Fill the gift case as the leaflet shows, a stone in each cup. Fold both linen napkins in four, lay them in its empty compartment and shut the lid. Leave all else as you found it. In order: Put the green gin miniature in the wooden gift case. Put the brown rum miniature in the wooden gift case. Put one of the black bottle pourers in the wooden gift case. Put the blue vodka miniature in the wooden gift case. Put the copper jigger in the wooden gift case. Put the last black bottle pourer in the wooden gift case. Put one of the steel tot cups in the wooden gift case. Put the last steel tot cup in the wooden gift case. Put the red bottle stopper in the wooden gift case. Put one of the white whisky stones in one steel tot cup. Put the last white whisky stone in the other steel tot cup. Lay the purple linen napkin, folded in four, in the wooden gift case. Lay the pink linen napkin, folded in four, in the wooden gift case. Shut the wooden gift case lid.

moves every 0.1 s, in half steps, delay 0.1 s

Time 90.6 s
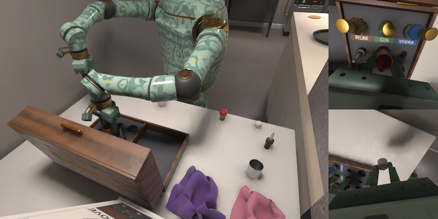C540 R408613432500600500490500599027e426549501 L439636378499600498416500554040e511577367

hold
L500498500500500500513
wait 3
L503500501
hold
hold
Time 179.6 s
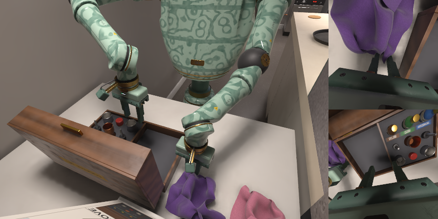C540 R467610368499600500416499554050e432524423 L518648339500600500414500551023e566572388

hold
L501500502501500502492
hold
L500500500500500500496
hold
hold
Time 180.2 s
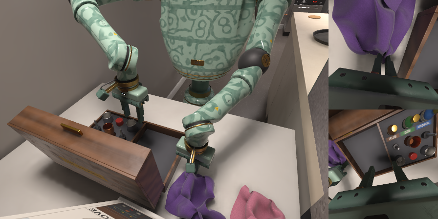C540 R467610368499600500416499554050e432524423 L518648339500600500414500551011e567572388

L501500502
L501500502500500500495
hold
L500500500500500500497
hold
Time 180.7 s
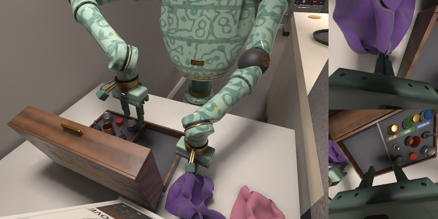C540 R467610368499600500416499554050e432524423 L518648339500600500414500551003e567572388

hold
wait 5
L503486503
L506468504
L511452507
L512444510
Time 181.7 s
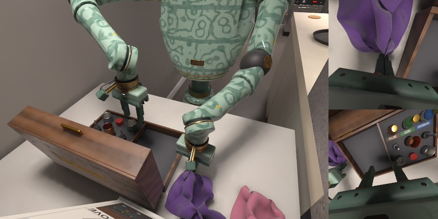C540 R467610368500600500416500554050e432524423 L518645339500600499414500551002e569574388

L515440512498502501500
L517440513496502501500
L520442514492500503500
L521446516493500505500
L516460514495500504500
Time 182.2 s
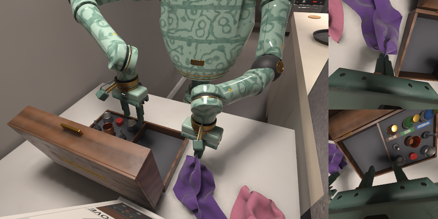C540 R467610368500600500416500554050e432524423 L522629343498600495414500551002e580579389

L511474507496500501500
L505488502
L501496502
hold
hold
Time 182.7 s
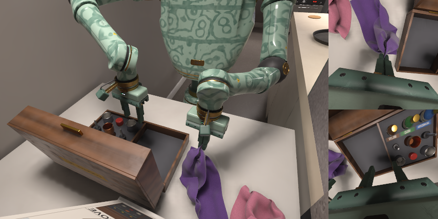C540 R467610368500600500416499554050e432524423 L524623344496600493414500552002e584581389

hold
hold
hold
hold
hold
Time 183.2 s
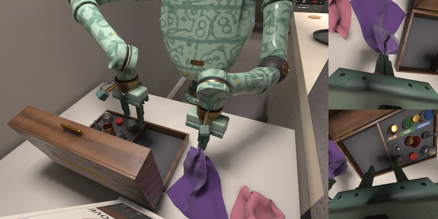C540 R467610368499600500416499554050e432524423 L524623344496600493414500552002e584581389

hold
L503496501
L503482501495504504500
L503464501492510507500
L503444501486516509500
L503428501483520512500
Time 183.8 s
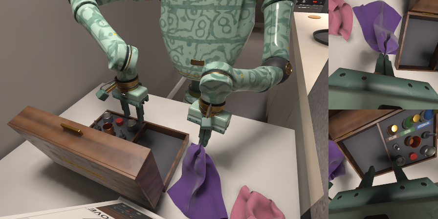C540 R467610368500600500416499554050e432524423 L524617344491599488417499556002e587581389

L503424501483520512500
L504424501483520512500
L505422502482520515500
L506424504483520517500
L506426506485520518500
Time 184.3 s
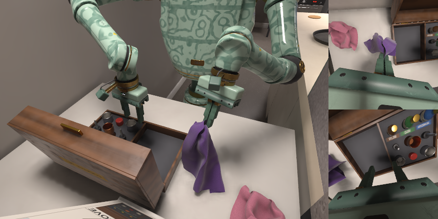C540 R467610368500600500416500554050e432524423 L525596345475593475429500571002e595579387

L509428507486518520500
L509428507486518520500
L509428507486518520500e523496500
L509428507484518521500e519498500
L508428510484518521500e519496500
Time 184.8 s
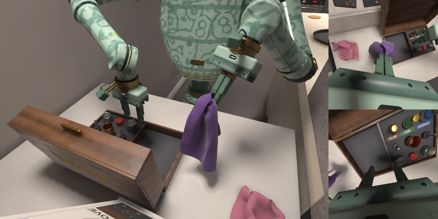C540 R467610368500600500416500554050e432524423 L528577347453583469443498582002e603577385

L507434508487516517500e514494497
L506444506490512514500
L505460507491510512500
L504470505493508509500
L503484503
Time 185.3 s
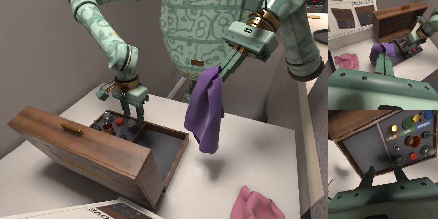C540 R467610368500600500416499554050e432524423 L529562348438572467453500588002e607576385

hold
hold
hold
hold
hold
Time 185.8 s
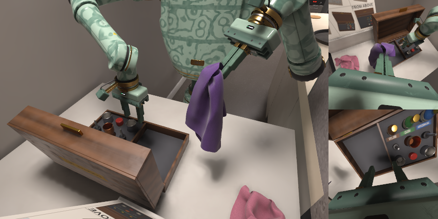C540 R467610368499600500416499554050e432524423 L529561348437571467454500589002e608576385

hold
hold
hold
hold
hold
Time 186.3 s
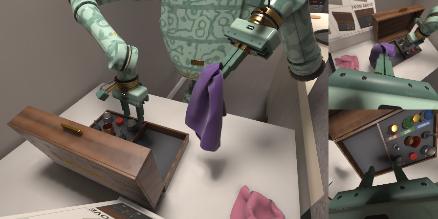C540 R467610368499600500416499554050e432524423 L529561348437571467454500589002e608576385

hold
hold
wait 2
L500498500
hold
R505500502499504498500
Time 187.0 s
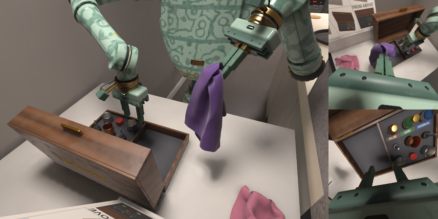C540 R467610368499600500416499554050e432524423 L529560348437571467454500589002e608576385

R510502505500508494500
R517504507501514491500e497502503
R524504508500522487500e498500501
R532504512500528483500e492500507
R537504514503534478500e490506508
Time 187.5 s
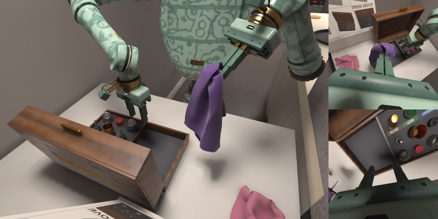C540 R472611369508600500425506566050e431525423 L529561348437571467454500589002e607576385

R544504516506540475500e489508510
R551502518507546472500e489508510
R555498518510554469500e487512511
R560494519515560465500e487512511
R562488518520564461500e486510514
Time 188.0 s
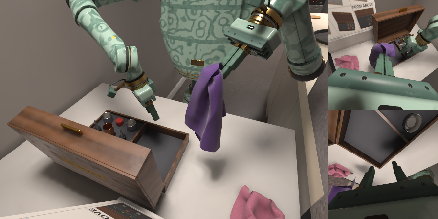C540 R485612374532595498463515592050e428527426 L530561348437571467454500589002e607576385

R561482516526568459500e485510516
R561478516531574457500e485514516
R560472514537578455500e481514519
R557466509544580452500e483516519
R549464506550580450500e482516521
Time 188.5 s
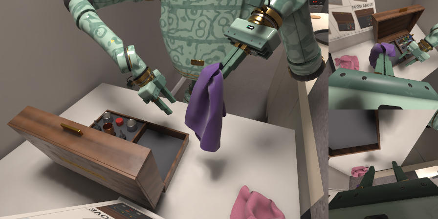C540 R502606377562577489532488594050e425529430 L529561348437571467454500589002e607576385

R543460501556582450500
R533460499560582449500
R526460495564580447500
R516464492565578445500
R507466489567576444500
